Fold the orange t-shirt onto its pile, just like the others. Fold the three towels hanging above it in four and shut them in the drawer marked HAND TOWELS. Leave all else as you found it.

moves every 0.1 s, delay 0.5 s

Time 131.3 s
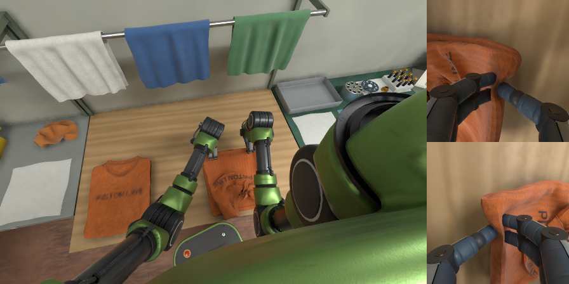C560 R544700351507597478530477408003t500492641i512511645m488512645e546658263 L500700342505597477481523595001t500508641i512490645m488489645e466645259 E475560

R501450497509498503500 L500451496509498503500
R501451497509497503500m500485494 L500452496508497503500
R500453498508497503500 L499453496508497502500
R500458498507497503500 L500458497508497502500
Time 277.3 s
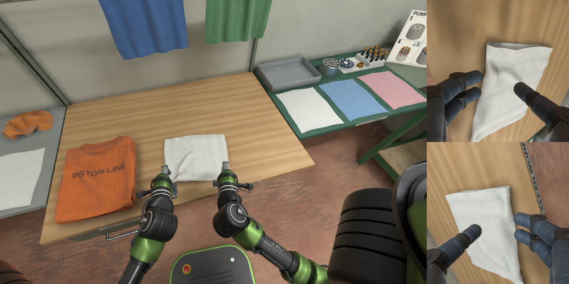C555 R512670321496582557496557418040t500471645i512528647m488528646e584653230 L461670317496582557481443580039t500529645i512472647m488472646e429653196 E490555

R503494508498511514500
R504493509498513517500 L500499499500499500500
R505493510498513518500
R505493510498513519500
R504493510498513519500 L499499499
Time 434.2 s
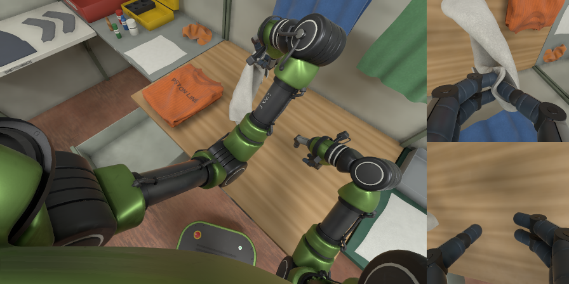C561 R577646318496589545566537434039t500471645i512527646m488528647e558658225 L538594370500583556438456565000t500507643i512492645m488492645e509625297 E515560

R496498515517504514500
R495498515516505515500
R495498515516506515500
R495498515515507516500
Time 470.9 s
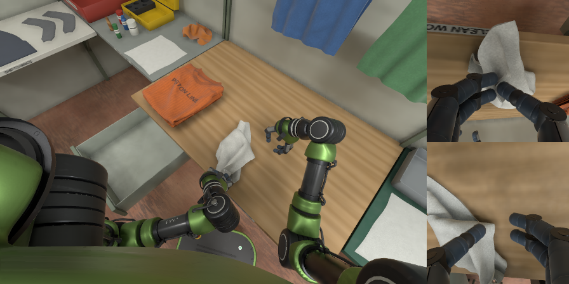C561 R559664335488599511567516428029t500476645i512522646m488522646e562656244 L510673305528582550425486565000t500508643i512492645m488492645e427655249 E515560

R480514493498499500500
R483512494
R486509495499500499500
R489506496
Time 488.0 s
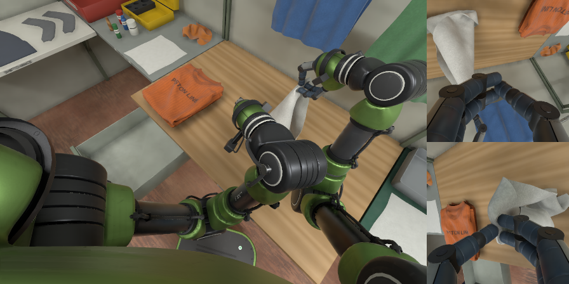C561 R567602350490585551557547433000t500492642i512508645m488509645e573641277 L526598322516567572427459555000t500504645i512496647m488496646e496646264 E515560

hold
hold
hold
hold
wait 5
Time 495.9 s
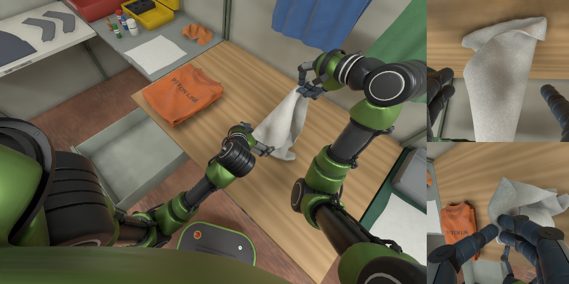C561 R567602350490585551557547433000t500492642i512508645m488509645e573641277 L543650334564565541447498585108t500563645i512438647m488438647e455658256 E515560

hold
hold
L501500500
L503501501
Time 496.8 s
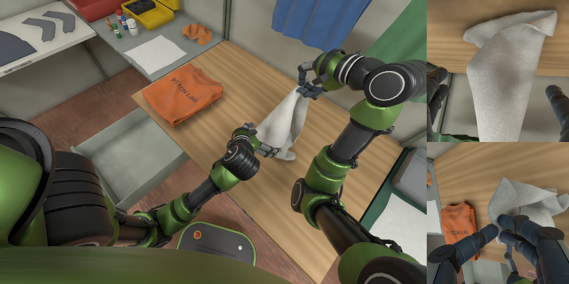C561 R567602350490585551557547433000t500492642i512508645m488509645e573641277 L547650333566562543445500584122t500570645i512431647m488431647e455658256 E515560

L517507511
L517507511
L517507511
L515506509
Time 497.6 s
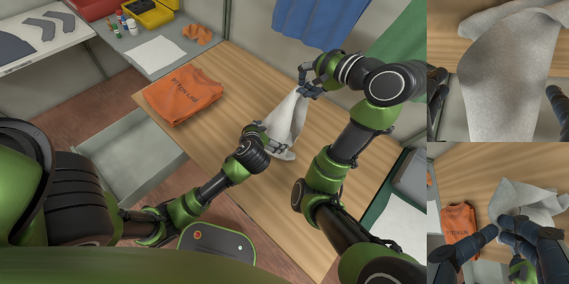C561 R567602350490585551557547433000t500492642i512508645m488509645e573641277 L556654340566562543445500584121t500570645i512431647m488431647e463657260 E515560

hold
hold
L499500499t500498501m500501500
Lt500492502i500505501m500505501
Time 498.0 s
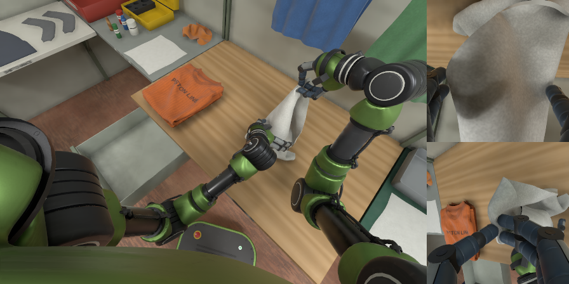C561 R567602350490585551557547433000t500492642i512508645m488509645e573641277 L561657343566562543445500584121t500570645i512431647m488431647e466657263 E515560

Lt500498500i500501500m500501500
Lt500492502i500506502m500506502
Lt500502499i500500499m500500499
Lt500497500i500502500m500502500
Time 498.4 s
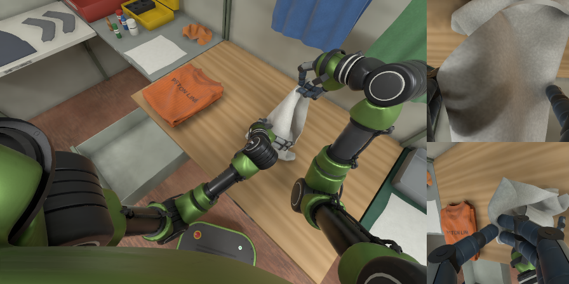C561 R567602349490585551557547433000t500492642i512508645m488509645e573641277 L562657344566562543445500584121t500570645i512431647m488431647e467656263 E515560

Lt500501499i500499499m500499499
Lt500498500i500501500m500502500
Lt500489501i500509501m500509501
Lt500500499i500500499m500500499
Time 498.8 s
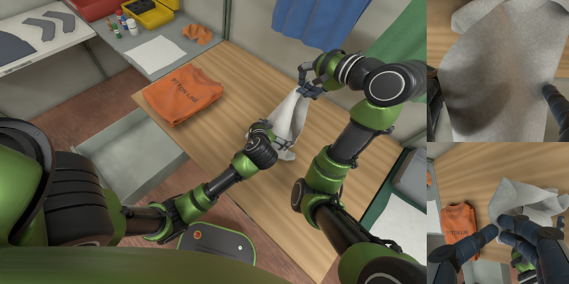C561 R567602350490585551557547433000t500492642i512508645m488509645e573641277 L562657343566562543445500584114t500565646i512433647m488434647e467657263 E515560

Lt500493501i500505501m500505501
Lt500507499i500497499m500497499
Lt500502499i500499499m500499499
Lt500498500i500502500m500502500
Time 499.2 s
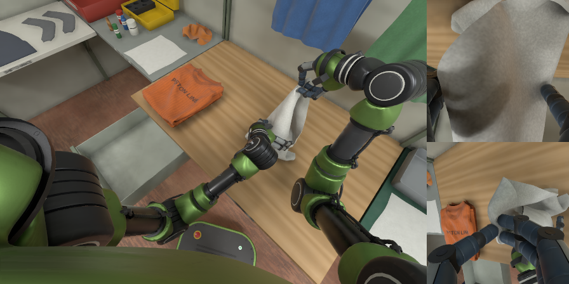C561 R567602350490585551557547433000t500492642i512508645m488509645e573641277 L562657343566562543445500584111t500563646i512435647m488436647e467657263 E515560

Lt500501500i500499500m500500499
Lt500494501i500505501m500506501
Lt500499499i500502499m500502499
Li500503499m500502500
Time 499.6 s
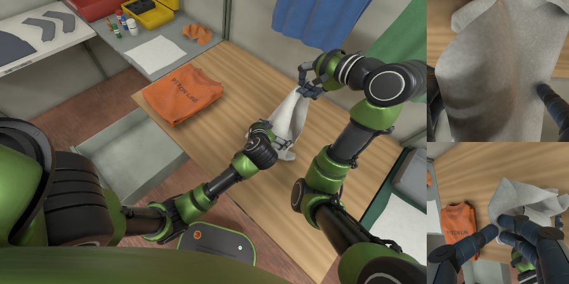C561 R567602350490585551557547433000t500492642i512508645m488509645e573641277 L562657343566562543445500584101t500558647i512439648m488440648e467657263 E515560

Lt500502499i500499499
Lt500492501i500506501m500507501
Lt500497500i500503500m500503500
Lt500495500i500505500m500504500
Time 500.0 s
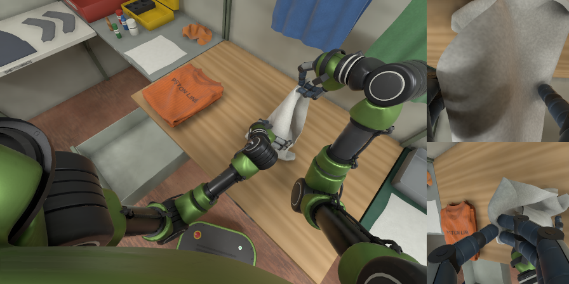C561 R567602350490585551557547433000t500492642i512508645m488509645e573641277 L562657343566562543445500584102t500560647i512439647m488441647e467657263 E515560

Lt500488500i500510500m500509500
Lt500498500i500501500m500502500
Lt500493500i500506500m500506500
Lt500490499i500509500m500509500
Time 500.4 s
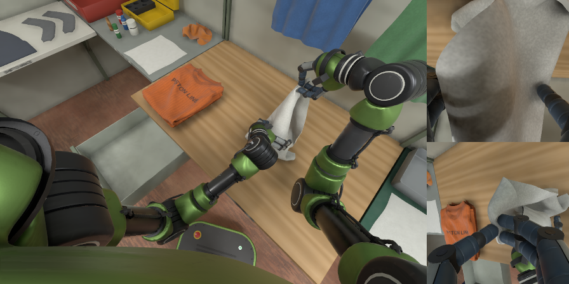C561 R567602350490585551557547433000t500492642i512508645m488509645e573641277 L562657343566562543445500584097t500557646i512442647m488444647e467657263 E515560

Lt500488499i500511500m500511500
Li500509499m500509499
Lt500493499i500508499m500508499
Li500506499m500506499
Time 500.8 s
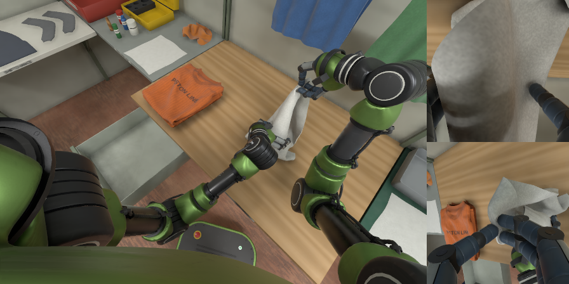C561 R567602350490585551557547433000t500492642i512508645m488509645e573641277 L562657343566562543445500584079t500547646i512451647m488451647e467657263 E515560

Lt500498500
Lt500503500i500499500m500498500
Lt500508501i500495501m500494501
Lt500508501i500494501m500493501
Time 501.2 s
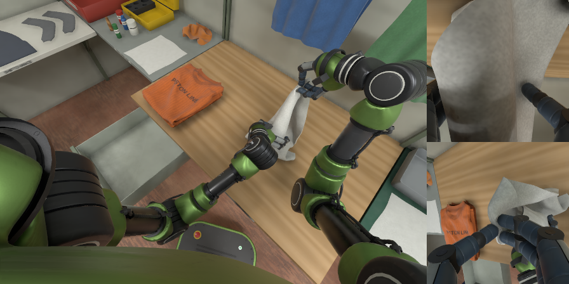C561 R567602350490585551557547433000t500492642i512508645m488509645e573641277 L562657343566562543445500584060t500537645i512460647m488461647e467657263 E515560

Lt500506500
Lt500503500
hold
hold
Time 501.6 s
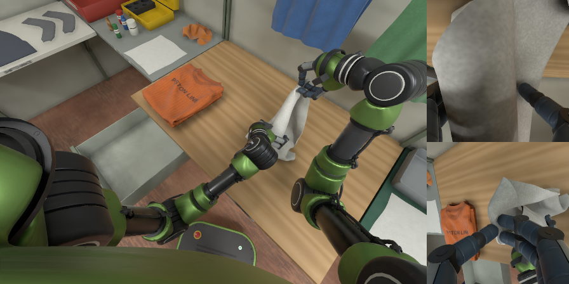C561 R567602350490585551557547433000t500492642i512508645m488509645e573641277 L562657343566562543445500584052t500534645i512465646m488466646e467657263 E515560

Lt500497500i500502500m500502500
Lt500490499i500507499m500507499
Lt500484497i500512498m500512498
Lt500485497i500513498m500513498
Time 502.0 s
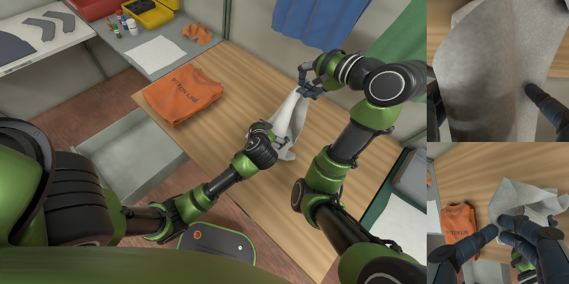C561 R567602350490585551557547433000t500492642i512508645m488509645e573641277 L562657343566562543445500584066t500543646i512459647m488459647e467657263 E515560

Lt500488498i500511499m500511499
Lt500495500
Li500503500m500503500
Lt500504502i500498501m500498501
Lt500508502i500493501m500494501
Lt500509502i500493502m500493502
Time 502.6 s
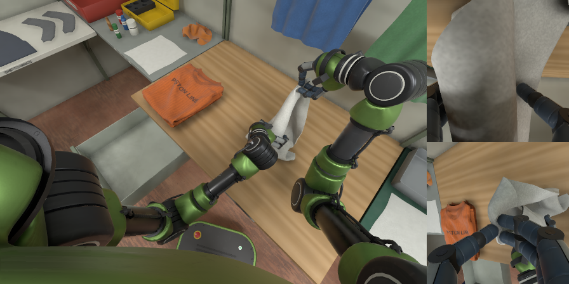C561 R567602350490585551557547433000t500492642i512508645m488509645e573641277 L562657343566562543445500584047t500531644i512467646m488467646e467657263 E515560

Lm500494501
hold
Li500499500
hold
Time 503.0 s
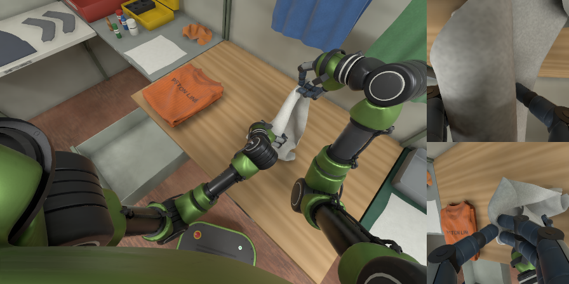C561 R567602350490585551557547433000t500492642i512508645m488509645e573641277 L562657343566562543445500584032t500525644i512475645m488475645e467657263 E515560

Lt500497499i500503499m500503499
Lt500491498i500507498m500507498
Lt500486497i500511498m500511498
Lt500487497i500511498m500511498
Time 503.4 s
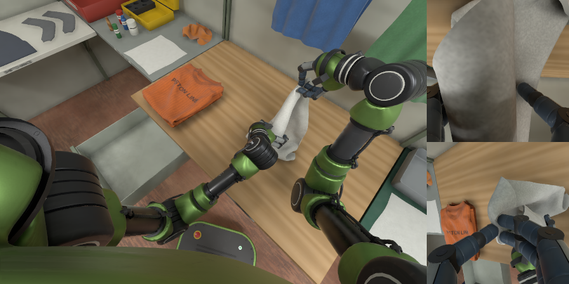C561 R567602350490585551557547433000t500492642i512508645m488509645e573641277 L562657343566562543445500584048t500533646i512468647m488468647e467657263 E515560

Lt500485496i500513498m500512498
Lt500492498i500509499m500508499
Lt500495499m500506499
Lt500500502m500502501
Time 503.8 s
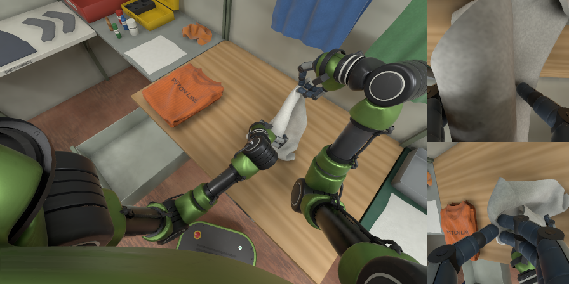C561 R567602350490585551557547433000t500492642i512508645m488509645e573641277 L562657343566562543445500584046t500532645i512469646m488469646e467657263 E515560

Lt500500502m500502501
Li500501501m500501501
Lt500494498i500505499m500505499
Lt500493498i500506499m500506499
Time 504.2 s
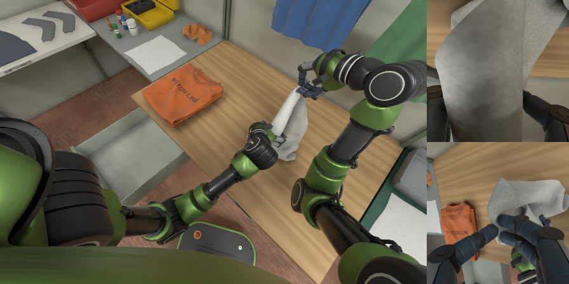C561 R567602349490585551557547433000t500492642i512508645m488509645e573641277 L562657343566562543445500584013t500514641i512484644m488483644e467657263 E515560

Lt500487495i500511497m500511497
Lt500489496i500510497m500510497
Lt500488494i500511496m500510496
Lt500487494i500512496m500510496
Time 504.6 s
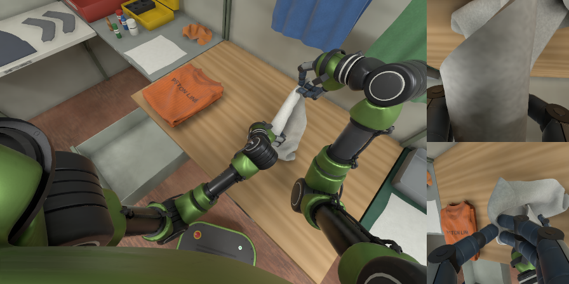C561 R567602349490585551557547433000t500492642i512508645m488509645e573641277 L562657343566562543445500584011t500514643i512486644m488485645e467657263 E515560

Lm500510496
Li500512495m500510496
Lt500486494m500511496
Lt500486493
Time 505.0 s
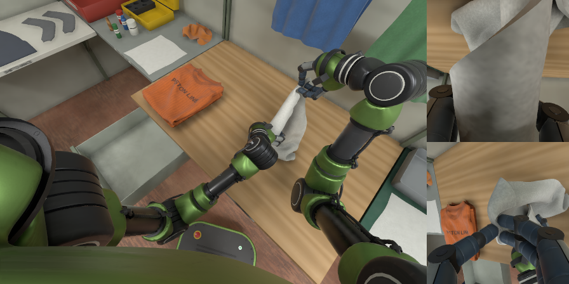C561 R567602349490585551557547433000t500492642i512508645m488509645e573641277 L562657343566562543445500584000t500507641i512491644m488492643e467657263 E515560

Li500513495
Lt500486493m500512495
hold
Li500514494
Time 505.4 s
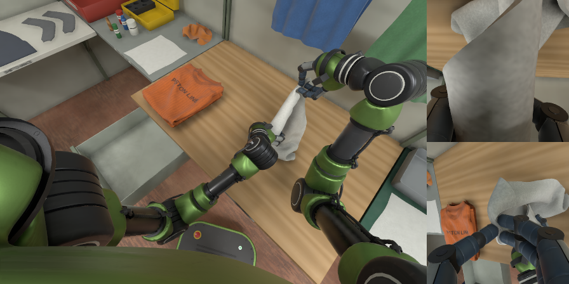C561 R567602350490585551557547433000t500492642i512508645m488509645e573641277 L562657343566562543445500584000t500507641i512492644m488493644e467657263 E515560

Lt500485492
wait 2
L499498499
R499498499 L498497498
R499496499 L496495497
R499494500 L494493495501499500500
R499493502501500499500 L492490494501499501500
R499491503 L490486493501498501500
R499490504501500499500 L487483493501498502500
R499489505501500499500 L484480493501497502500
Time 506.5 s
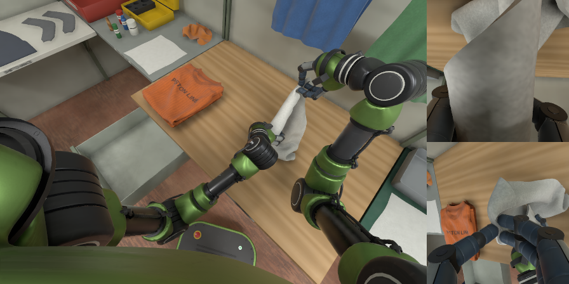C561 R567602349490585551557547433000t500492642i512508645m488509645e573641277 L562656343566562543445500584000t500507642i512492645m488493644e467657263 E515560

R498488507502500499500 L481477493502497502500
R497487508 L479474494502497503500
R496487510502500499500 L478472495502497503500
R496487511 L477471496502496503500
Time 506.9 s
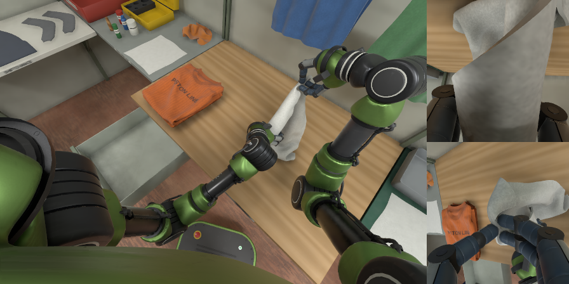C561 R567599350490585552557547433000t500492642i512508645m488509645e574640279 L560653342565562544444499583000t500507642i512492645m488493644e466657262 E515560

R496487512502500500500 L475469497502496503500
R495486514502500500500 L473467498502495504500
R494486516503499500500 L470465500502495505500
R493487518503499501500 L468463503502494505500
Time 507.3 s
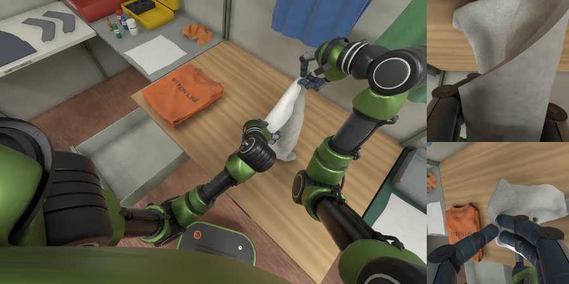C561 R567596353491584553558548434000t500492642i512508645m488508645e574637282 L553646340562562548442496581000t500507642i512492645m488493644e465657262 E515560

R492488520504499501500 L466462505502494505500
R491488521504499501500 L466462507503494505500
R491490521503499501500 L467464508503495505500
R490492520503500501500 L469466510502495505500
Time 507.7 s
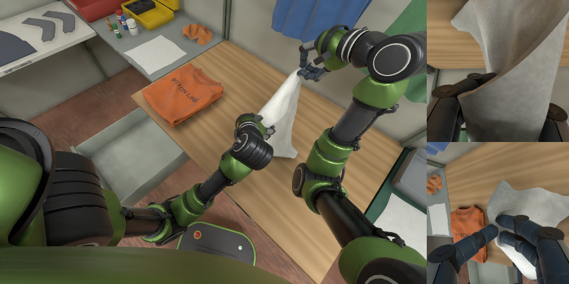C561 R566591358491583554558549435000t500492642i512508645m488508645e573634287 L545635339557564552438492578000t500507642i512492645m488493644e467657263 E515560

R490496519502500501500 L472469511502496505500
R489498518 L474472512502496505500
R490499517 L475475512502496504500
R489499516502500500500 L477477512502496504500
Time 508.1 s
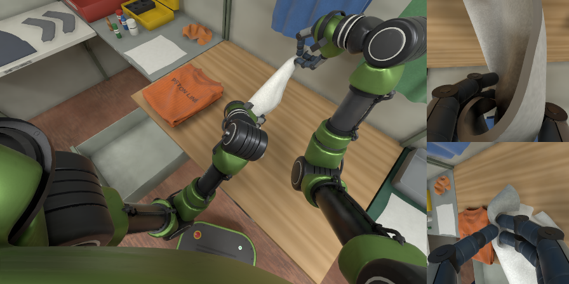C561 R564587364490582557558551437000t500492642i512508645m488508645e572630291 L534624340550565557434487574000t500507642i512492645m488493644e472655266 E515560

R489499515 L479479512502496504500
R489499514 L480481512501497504500
R491499512501500501500 L483484510501497503500
R492499510 L485487510501498503500
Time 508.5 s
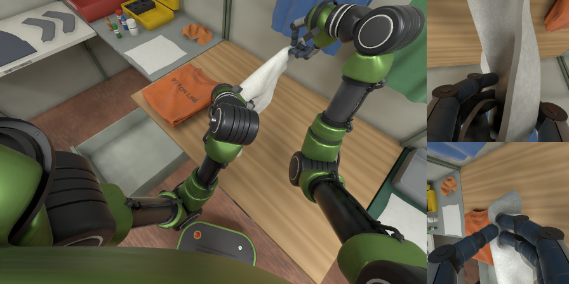C561 R560585372489580559558554439000t500492642i512508645m488508645e570628293 L523611345542567561431480569000t500507642i512493645m488493644e478652273 E515560

R493499508 L489490508501498502500
R494499506 L491492506501499502500
R495499503 L494495503
R497499501 L496496502500499501500
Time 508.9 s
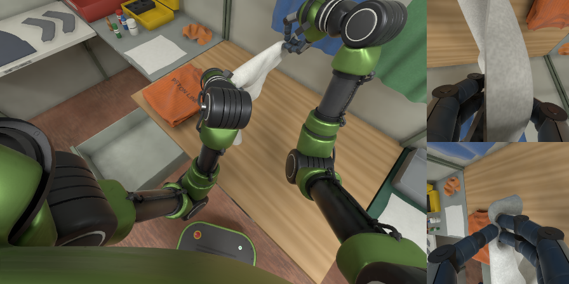C561 R557585378489579560558554439000t500492642i512508645m488508645e567627295 L516604349537567564429476566000t500507642i512493645m488493644e482649280 E515560

R498499500
hold
hold
hold
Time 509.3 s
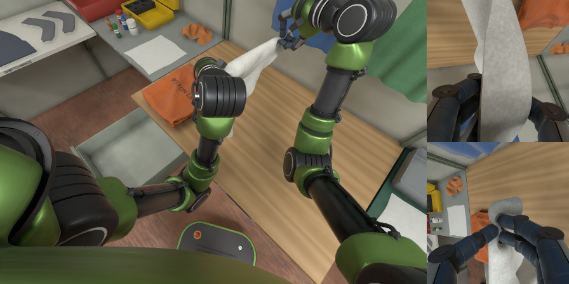C561 R554585382488579560557555440000t500492642i512508645m488508645e566626296 L510600353533568565428473564000t500507642i512493645m488493644e484647284 E515560

hold
hold
hold
hold
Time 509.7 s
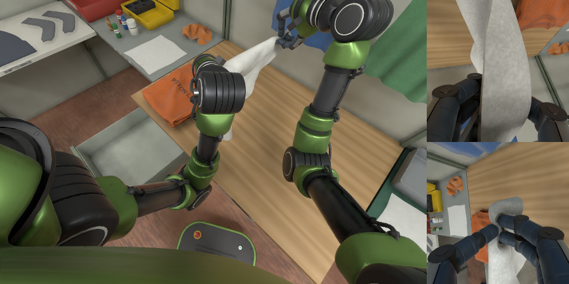C561 R553585383488579560557555440000t500492642i512508645m488508645e565626296 L509599354531569566428472564000t500507642i512493645m488493644e484646285 E515560

hold
hold
R500499499
hold
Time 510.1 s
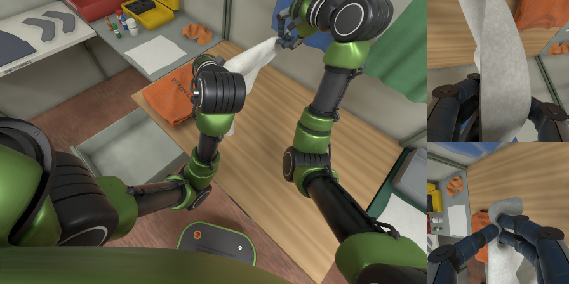C561 R553585383488579560557555440000t500492642i512508645m488508645e565626296 L510599354531569566428472564000t500507642i512493645m488493644e484646285 E515560

hold
hold
hold
hold
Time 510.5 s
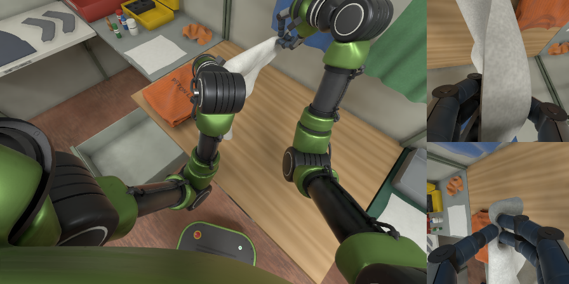C561 R553585383488579560557555440000t500492642i512508645m488508645e565626296 L510599354531569566428472564000t500507642i512493645m488493644e484646285 E515560

hold
hold
hold
hold
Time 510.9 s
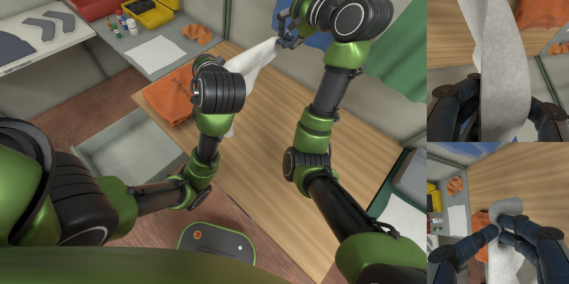C561 R553585383488579560557555440000t500492642i512508645m488508645e566626296 L510599354531569566428472564000t500507642i512493645m488493644e484646285 E515560

hold
hold
hold
hold
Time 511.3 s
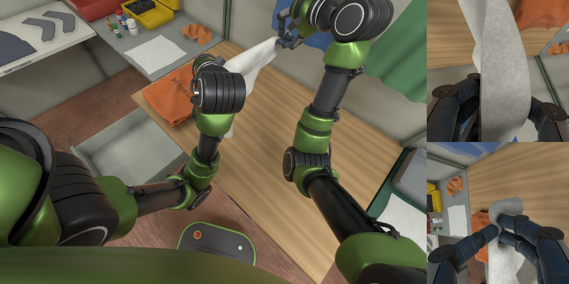C561 R553585383488579560557555440000t500492642i512508645m488508645e565626296 L510599354531569566428472564000t500507642i512493645m488493644e484646285 E515560

hold
hold
hold
hold
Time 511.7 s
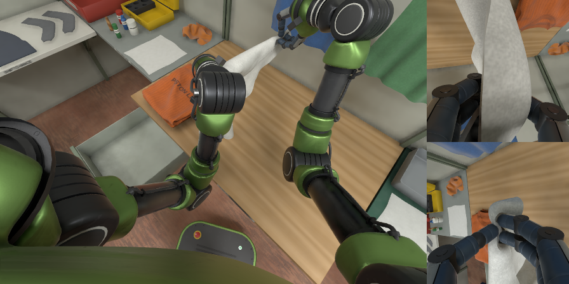C561 R553585383488579560557555440000t500492642i512508645m488508645e565626296 L510599354531569566428472564000t500507642i512493645m488493644e484646285 E515560

hold
hold
hold
hold
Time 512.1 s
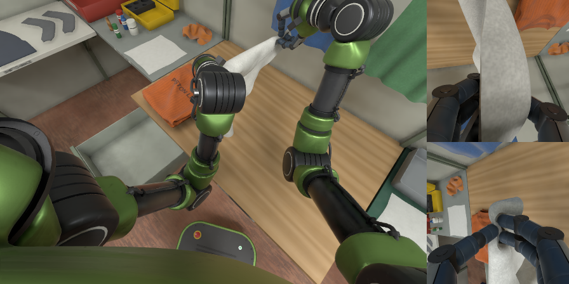C561 R553585383488579560557555440000t500492642i512508645m488508645e565626296 L510599354531569566428472564000t500507642i512493645m488493644e484646285 E515560

hold
hold
hold
hold
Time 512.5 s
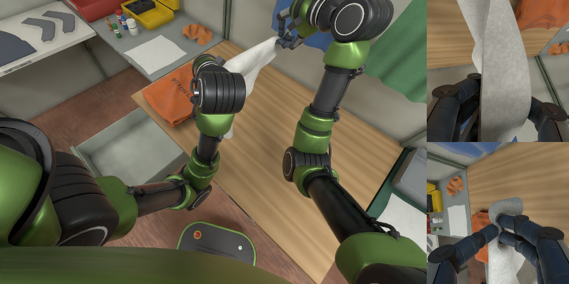C561 R553585383488579560557555440000t500492642i512508645m488508645e565626296 L510599354531569566428472564000t500507642i512493645m488493644e484646285 E515560

hold
hold
hold
hold
